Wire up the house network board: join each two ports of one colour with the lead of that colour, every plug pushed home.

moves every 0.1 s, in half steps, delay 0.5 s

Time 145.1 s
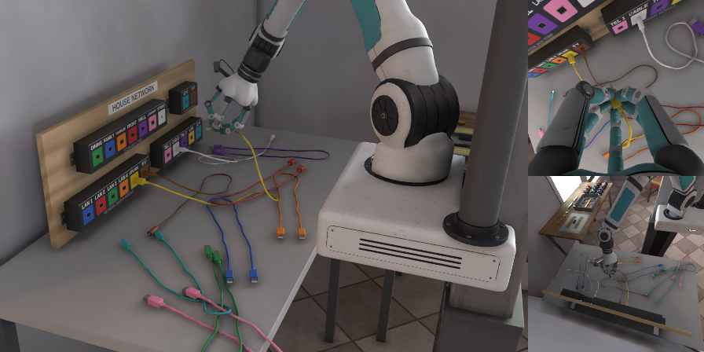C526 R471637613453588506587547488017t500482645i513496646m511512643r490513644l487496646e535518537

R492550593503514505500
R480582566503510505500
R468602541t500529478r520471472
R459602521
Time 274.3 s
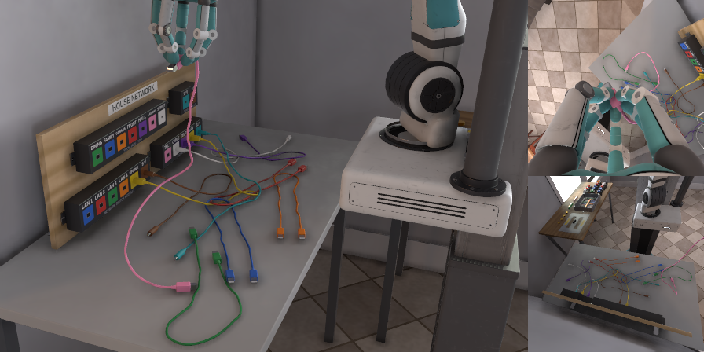C526 R464561495490598483551520583016t500481645i512496646m509512644r491512644l487495646e571494521

R500498500502500499500
hold
hold
hold
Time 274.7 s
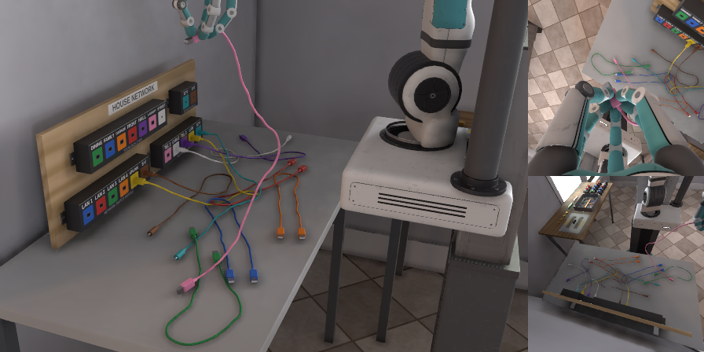C526 R468557511486598486569520570016t500481645i512496646m509512644r491512644l487495646e579494521

hold
R501500502
R500500504
hold
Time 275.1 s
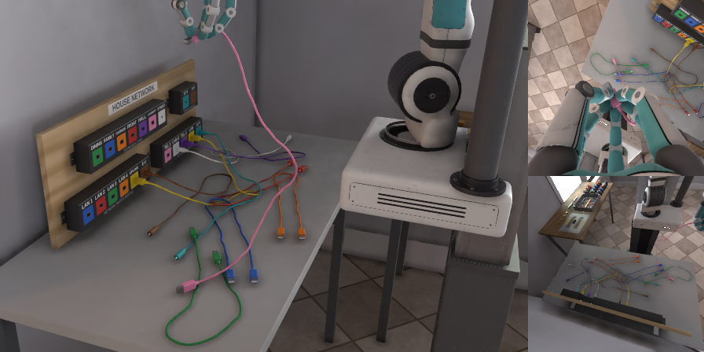C526 R468557511487598486569519570016t500481645i512496646m509512644r491512644l487495646e578494521

hold
hold
R514502554500514500500
R525508607500528500500
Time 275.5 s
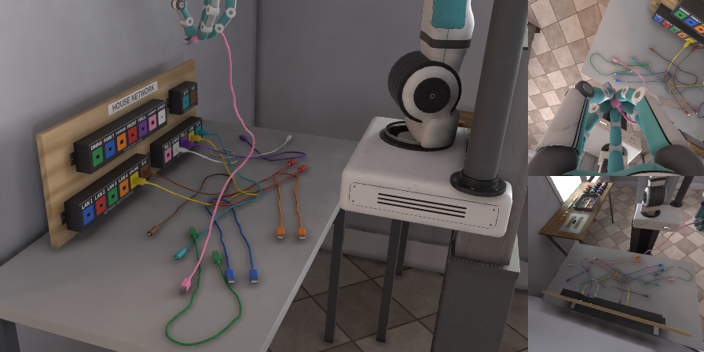C526 R468557511487598486569519570016t500481645i512496646m509512644r491512644l487495646e578494521

R527524627501526502500
R522544623500516500500
R519556617502512499500
R518562616502510499500
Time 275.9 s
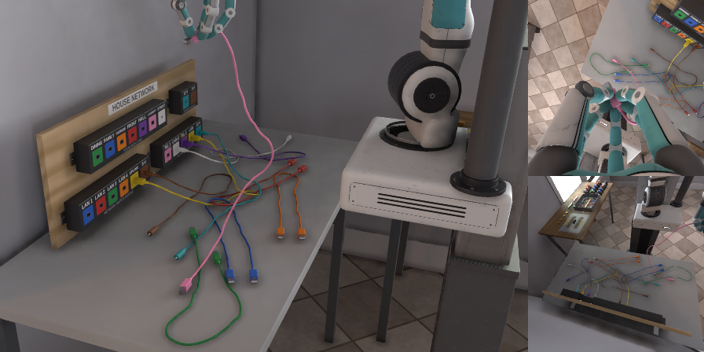C526 R469558515486598487571519567016t500481645i512496646m509512644r491512644l487495646e579494521

R518562616502510499500
R519562617502510499500
R521562616502508499500
R520564615502508499500
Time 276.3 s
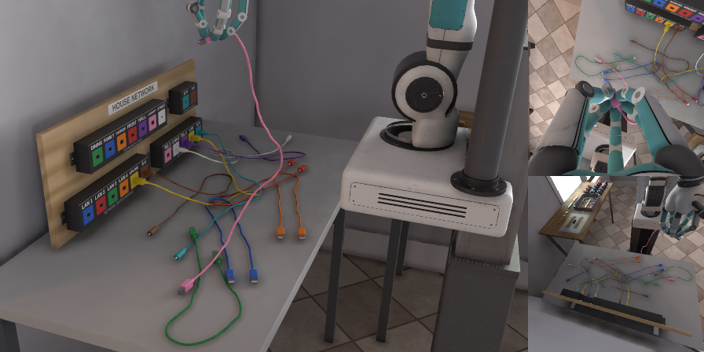C526 R473566542484598489581519556016t500481645i512496646m509512644r491512644l487495646e580494519

R518564614503510501500
R516564615503510501500
R510572609501512502500
R499580601501516502500
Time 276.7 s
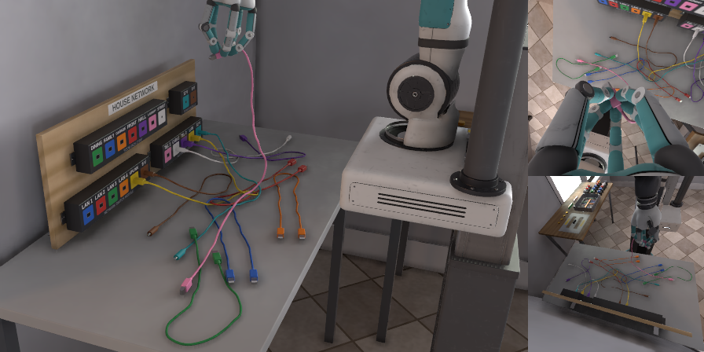C526 R477580567484598490584519550016t500481645i512496646m509512644r491512644l487495646e572494522

R482592588500522504500
R468600575498526508500
R463606564499526510500
R460608559500528512500
